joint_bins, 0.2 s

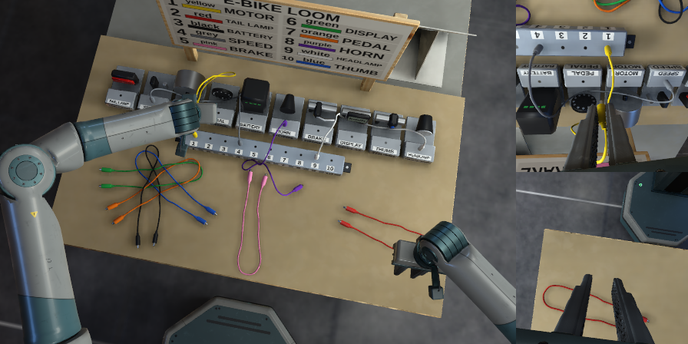R joints 114 68 -119 120 101 -86 49, 447 -397 1033, -17 0 -99, 0 100 0, 28. L joints 106 27 -124 89 80 -56 78, 769 193 1003, 40 7 -91, -17 99 -1, 12. Torso joints 775. Base. Camera 340 -67 2308, 22 5 -98, 19 -98 -1

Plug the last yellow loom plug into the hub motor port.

128 128 128 128 128 128 128 57 110 146 135 131 80 144 130 0 127 128 128 128
